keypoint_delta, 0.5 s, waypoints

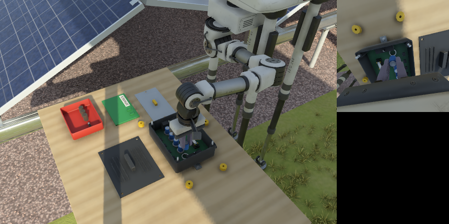R 60 819 672, 0 100 0, -87 0 -49, 18. Base. Camera 914, 0 70 71, 100 0 0

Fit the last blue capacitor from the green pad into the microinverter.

R499512501494500495508500503 B500500500
